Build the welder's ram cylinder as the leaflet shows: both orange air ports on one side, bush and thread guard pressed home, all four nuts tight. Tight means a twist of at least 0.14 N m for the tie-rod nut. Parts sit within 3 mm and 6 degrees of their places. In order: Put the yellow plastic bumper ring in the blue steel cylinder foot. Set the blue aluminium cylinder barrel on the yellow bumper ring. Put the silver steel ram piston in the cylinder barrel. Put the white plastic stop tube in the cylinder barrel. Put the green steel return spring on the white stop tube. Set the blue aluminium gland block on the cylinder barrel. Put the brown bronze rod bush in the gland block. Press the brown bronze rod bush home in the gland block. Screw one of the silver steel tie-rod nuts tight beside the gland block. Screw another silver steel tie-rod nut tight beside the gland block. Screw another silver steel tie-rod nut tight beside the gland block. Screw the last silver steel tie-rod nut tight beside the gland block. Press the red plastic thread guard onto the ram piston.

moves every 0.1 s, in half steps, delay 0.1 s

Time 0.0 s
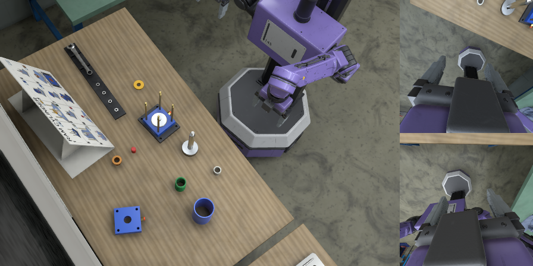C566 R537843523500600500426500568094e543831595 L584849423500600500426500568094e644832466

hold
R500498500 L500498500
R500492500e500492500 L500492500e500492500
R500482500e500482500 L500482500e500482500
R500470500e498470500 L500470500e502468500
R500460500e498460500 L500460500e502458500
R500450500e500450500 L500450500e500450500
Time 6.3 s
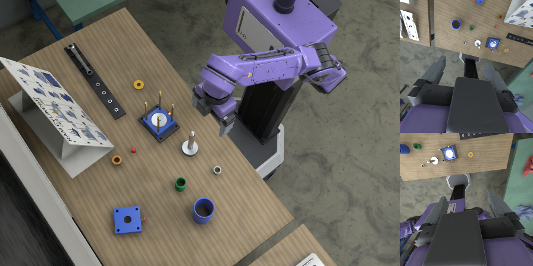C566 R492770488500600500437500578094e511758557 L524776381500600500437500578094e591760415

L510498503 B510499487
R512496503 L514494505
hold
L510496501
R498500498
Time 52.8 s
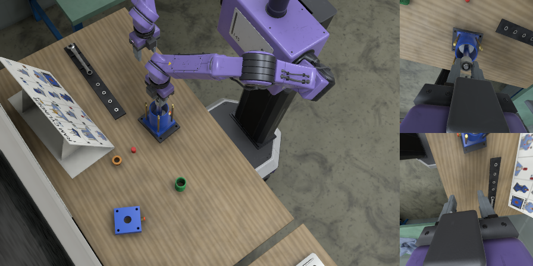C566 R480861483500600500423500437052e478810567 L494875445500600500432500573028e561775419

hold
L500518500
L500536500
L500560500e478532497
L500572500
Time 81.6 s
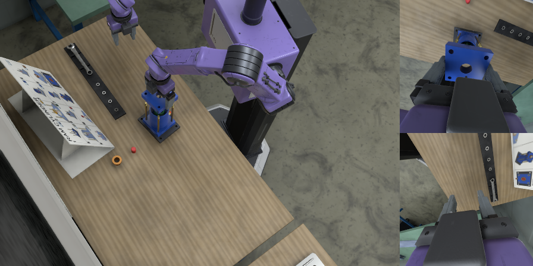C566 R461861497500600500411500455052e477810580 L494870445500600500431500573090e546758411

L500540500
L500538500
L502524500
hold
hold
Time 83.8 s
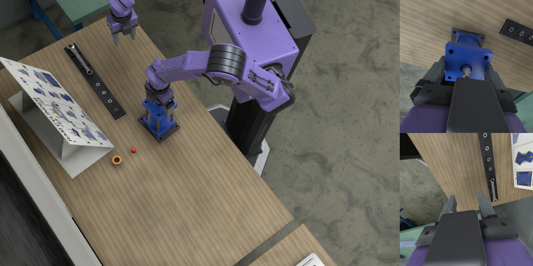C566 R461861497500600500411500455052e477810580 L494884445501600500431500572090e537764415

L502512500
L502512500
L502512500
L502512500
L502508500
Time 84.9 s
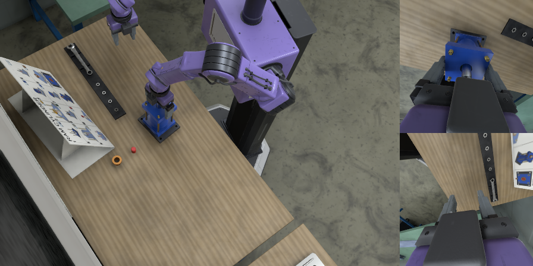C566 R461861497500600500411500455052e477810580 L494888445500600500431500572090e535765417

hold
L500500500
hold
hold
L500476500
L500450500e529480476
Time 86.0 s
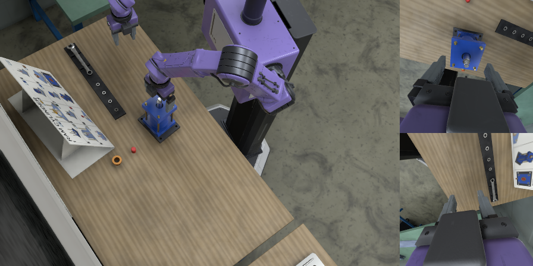C566 R462861497500600500411500455052e477810580 L494870444500600500432500573089e545758410

L461496454500544498494
L444538435500562500500e458552432
L432568420500574500494e442574425
L425584412500580500500e438590420
L423590408500582500493e442602427
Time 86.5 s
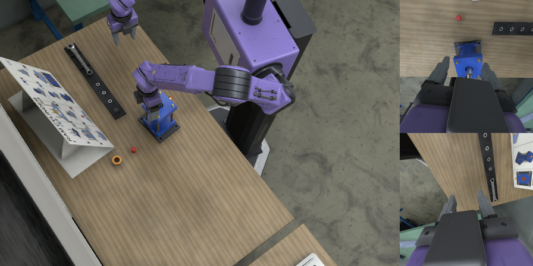C566 R461861497500600500411500455052e477810580 L482876432501600501467500594077e538769397

L421592407500582502500e450608431
L421594407500582502494e455612439
L421594407500584502500e461616448
L423594408498582502496e464618458
L433596418498576502500
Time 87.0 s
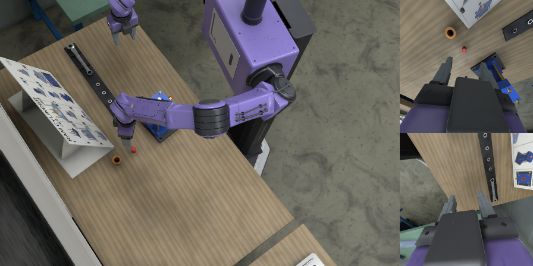C566 R461861497500600500411500455052e477810580 L466895414501600501525499597060e528792385

L442594431500564504500
L461586454500544504500
L476572473
L489546489
hold
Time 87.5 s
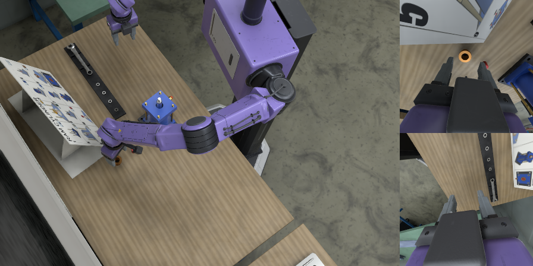C566 R461861497500600500411500455052e477810580 L458911404501600501552499585060e524808383

L498508500
hold
L500500500500500500500
hold
hold
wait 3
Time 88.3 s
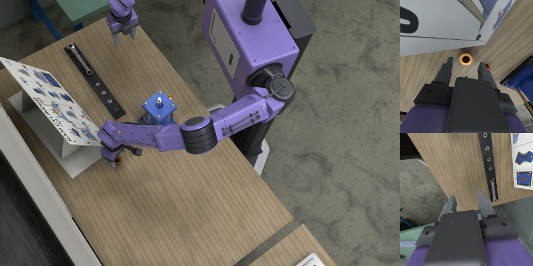C566 R461861497500600500411500455052e477810580 L458912404500600500552500585060e523809383

hold
L498514500
L498530500
L498540500
L500540500
L500526500
hold
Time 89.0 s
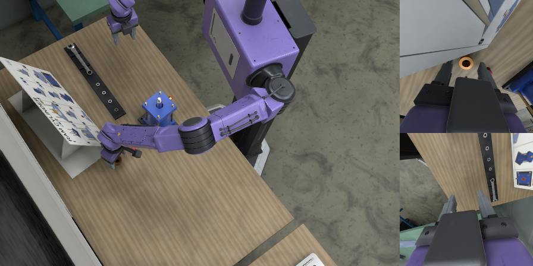C566 R461861497500600500411500455052e477810580 L457917404500600500552500585060e522813385

hold
hold
L500500500500500500460
L498500500500500500460
L498500500500500500460
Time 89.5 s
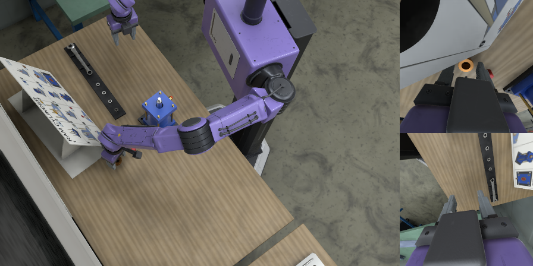C566 R461861497500600500411500455052e477810580 L457919404500600500552500585035e522814385

L500500500500500500490
L500500500500500500490
L502500500500500500490
hold
hold
L500500500
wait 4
L500478500e506488492
L502452502e511470489
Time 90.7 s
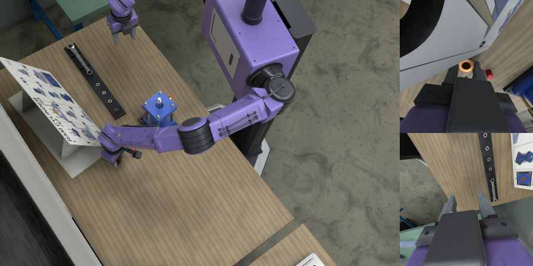C566 R461861497500600500411500455052e477810580 L457919404500600500552500585035e522813385

L508420508e519444485
L519400521e525426485
L536388540e531412488
L551388557e534406494
L564392572e538404500
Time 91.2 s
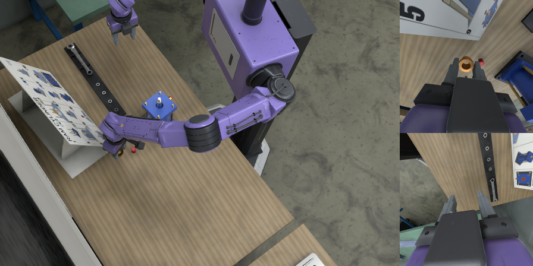C566 R461861497500600500411500455052e477810580 L462900409499600500552500585035e527799382

L571398582e540406508
L577402586e541410512
L579404587e541416516
L579404587e543420520
L579404587e545424525
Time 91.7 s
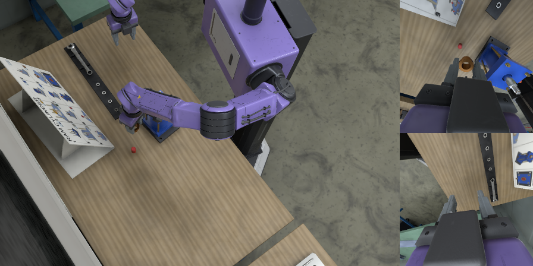C566 R461861497500600500411500455052e477810580 L477879426499600500552500585035e535780384

L577404588e547428527
L575408584e544436529
L568428576e536448528
L559454563e525462525
L542492544e505482520
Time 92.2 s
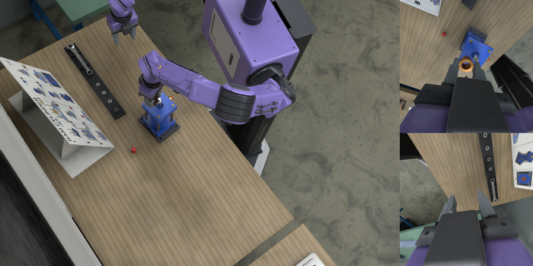C566 R461861498500600500411500455052e477810580 L491863442500600500552500585035e544768390

L524518527e491496514
L511524513e487504509
L504516506500500500500e492504504
L502506502
hold
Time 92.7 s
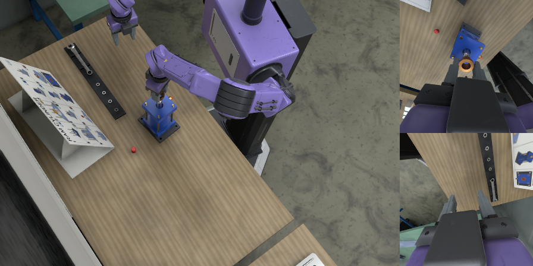C566 R461861497500600500411500455052e477810580 L494866445500600500552500585035e543767392

hold
hold
hold
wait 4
L500502500
L500506500
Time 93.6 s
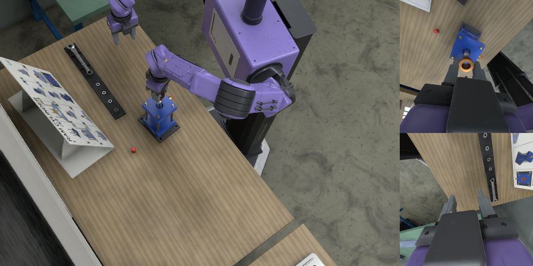C566 R461861497500600500411500455052e477810580 L494866445500600500552500585035e543767392

L502510500
L502512500
L502514500
L500514500
L500512500
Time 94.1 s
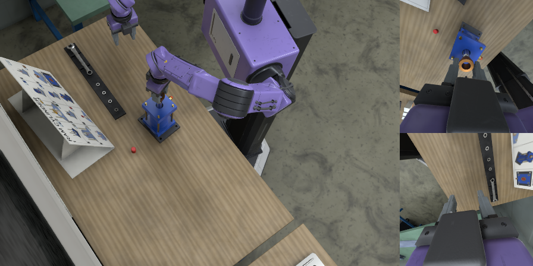C566 R461861497500600500411500455052e477810580 L495868445500600500552500585035e541768392

L500512500
L500512500
L500512500
L500512498
L500512498
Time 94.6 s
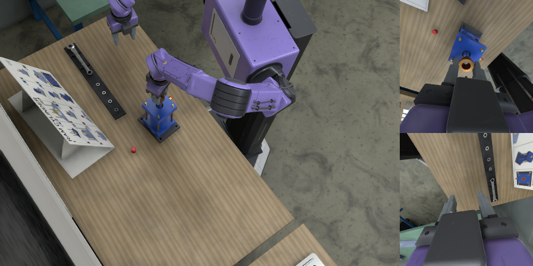C566 R461861497500600500411500455052e477810580 L495871445500600500552500585035e540769393

L500514500
L502514500
L502512500
L502512500
L500510500
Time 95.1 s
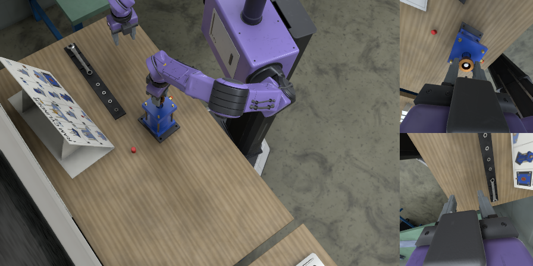C566 R461861497500600500411500455052e477810580 L495874445500600500552500585035e539770393

hold
hold
hold
hold
L502514500
L502526500
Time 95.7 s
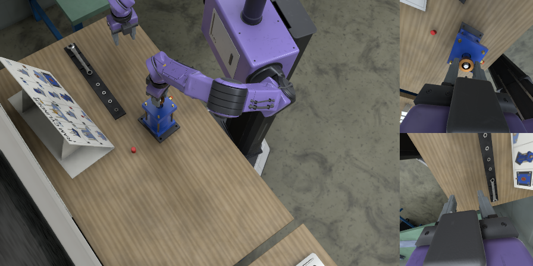C566 R461861497500600500411500455052e477810580 L494875445500600500552500585035e538770393

L502534500
L500530500
L500526500e486514499
L502522500
L502522500
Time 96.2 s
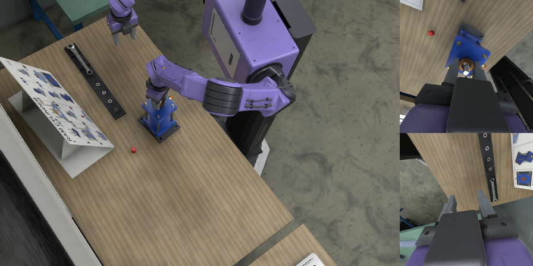C566 R461861498500600500411500455052e477810580 L494881445500600500552500585035e535773394

L502520500
L500514500
hold
hold
hold
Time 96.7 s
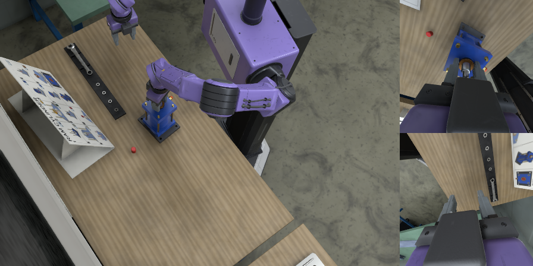C566 R461861497500600500411500455052e477810580 L494884445500600500552500585035e534774395

L502500500500500500510
L502500500500500500507
hold
L500500500
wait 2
L500490500
L500480500
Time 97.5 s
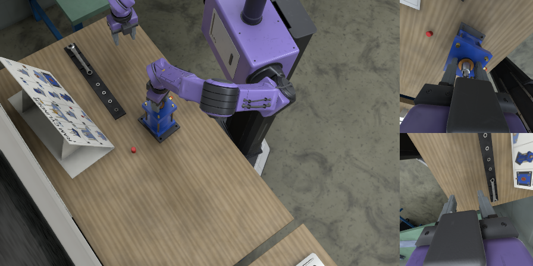C566 R461861497500600500411500455052e477810580 L495883445500600500552500585042e534774395

L500480500
hold
hold
hold
L498500500500500500482
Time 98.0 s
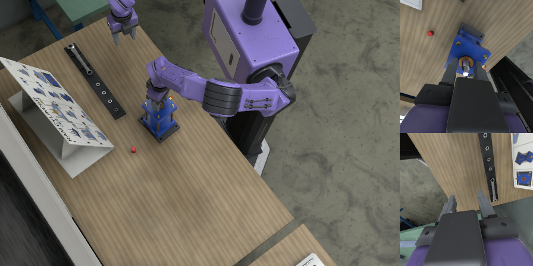C566 R461861497500600500411500455052e477810580 L495881445500600500552500585042e535773395

hold
L500500500
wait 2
L500506500
L500512500
L500516500
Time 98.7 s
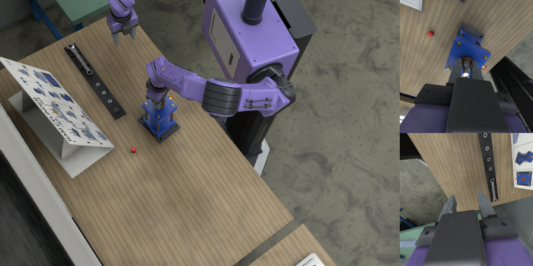C566 R461861497500600500411500455052e477810580 L494882445500600500552500585024e535773395

L500516500
L500520500
L500526500
hold
hold
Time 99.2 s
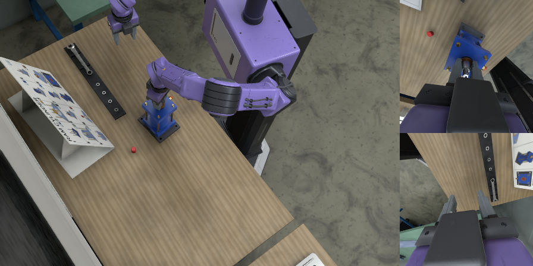C566 R462861498500600500411500455052e477810580 L495882445499600500552500585024e534773395

hold
L500498500
L500470500e519490489
L498432500e535478482
L494400502500498500500
L486410505500488500500
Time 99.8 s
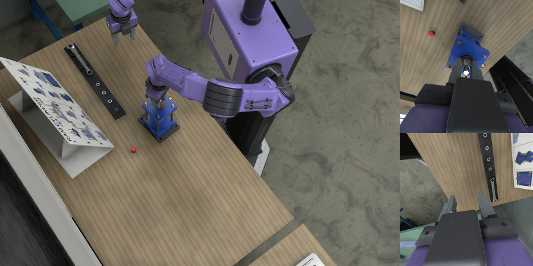C566 R461861497501600500411500455052e477810580 L494874445500600500552500585024e538770393

L469444508500472500504
L441498515500450500500
L413542521500428500500
L392576526500412500503e417542583
L382592529500402500506e409564591
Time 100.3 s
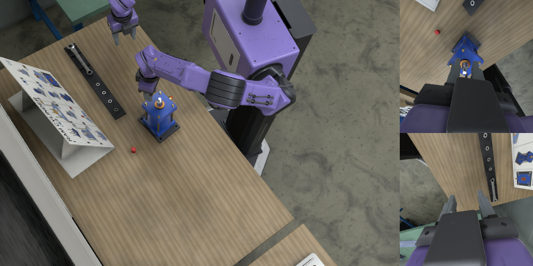C566 R461861497500600500411500455052e477810580 L482873448500600500519500598031e533770403

L380602531500398502500e411582593
L384606530500396502500e419594592
L398608528500404504500e430602574
L417608523500418504500e441612545
L439612517500446504500e451622511
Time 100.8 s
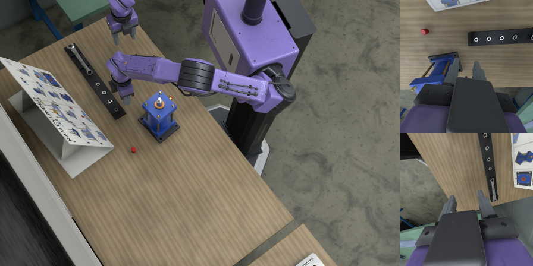C566 R461861498500600500411500455052e477810580 L460894455501600499452501588034e517790419

L457612512502470502503e462622498
L474602505e474606493
L486586503e484586495
L494558502e494554494
Le498528494
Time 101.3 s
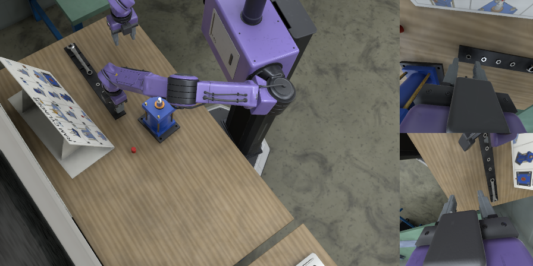C566 R461861497500600500411500455052e477810580 L454913456501600500441500581037e511810419

hold
hold
hold
hold
hold
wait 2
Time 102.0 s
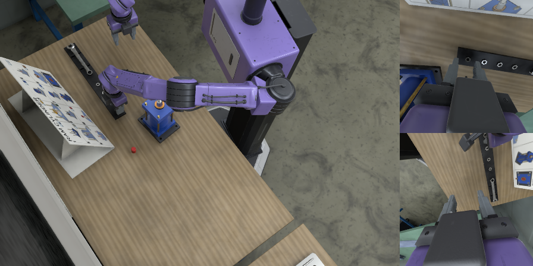C566 R461861497500600500411500455052e477810580 L454915456500600500441500581037e511812418

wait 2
L496514502
L492528504
L492538504e497540510
L496538502e498542500
L498528500e502534494
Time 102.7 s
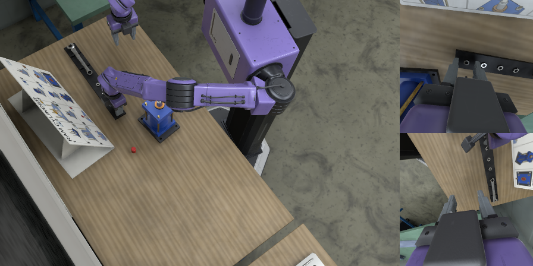C566 R461861498500600500411500455052e477810580 L453920457501600500441500581037e511817420

L500514500
hold
hold
hold
L500500500498500500463
hold
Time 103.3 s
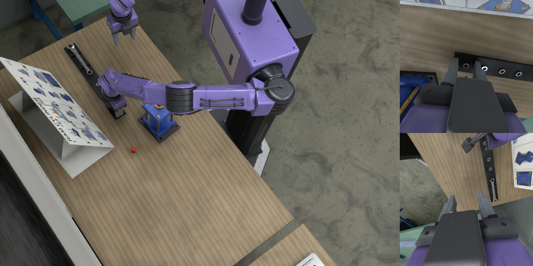C566 R461861498500600500411500455052e477810580 L453921457500600500441500581037e511819419

hold
hold
hold
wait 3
L502478500
L502452500
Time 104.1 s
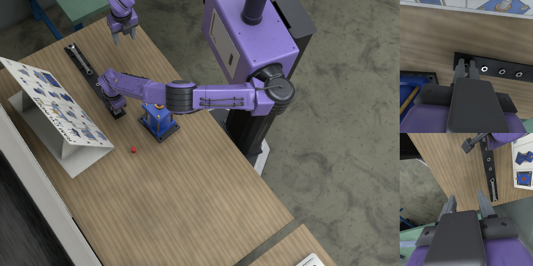C566 R461861497500600500411500455052e477810580 L453921457500600499441501581012e511819419

L508422500
L520402499500496500500e512416471
L544394500500482500500
L568392502502468500500
L590394503500456498500
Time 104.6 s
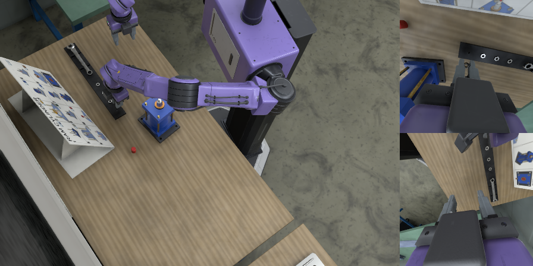C566 R461861497500600500411500455052e477810580 L458903457499600500435500576012e514801414

L604398504500452498500
L610400504500450498500e565374486
L612402502500450498500
L612404502500450498500
L608410502500452496500
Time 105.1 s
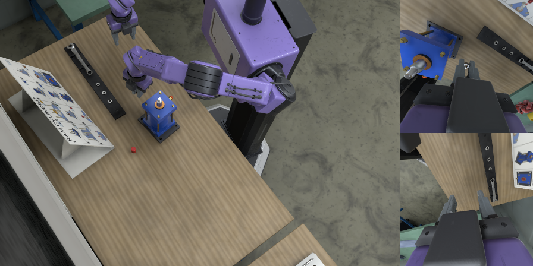C566 R461861498500600500411500455052e477810580 L479882457499600500413499550012e527774411

L594432501500456496500
L576458502500462498500e558446501
L554494501500474498500
L532518500
L516524499
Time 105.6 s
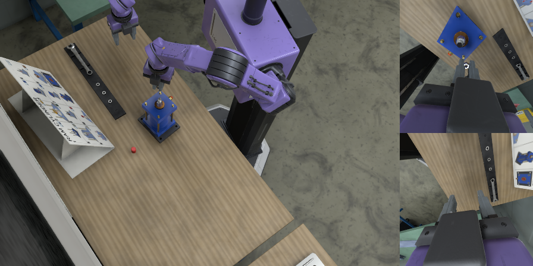C566 R462861498500600500411500455052e477810580 L494874457500600500404500528012e538763412

L506516500
hold
hold
hold
hold
